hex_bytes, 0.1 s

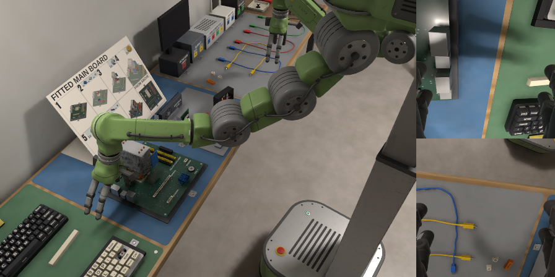R 262 772 1322, 1 100 0, -32 0 -95, 126, tips 18 -74 147, 18 74 147, -18 74 147, -18 -74 147. L -309 865 665, -19 98 -11, -37 -17 -91, 126, tips 18 74 147, 18 -74 146, -18 -74 146, -18 74 147. Base. Camera 930, -1 69 72, 100 2 0

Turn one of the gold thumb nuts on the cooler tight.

80E8007FB8008008000008008008008008008008008008008008008007A17DA7FE800800800000800800800800800800800800800800800800802801803
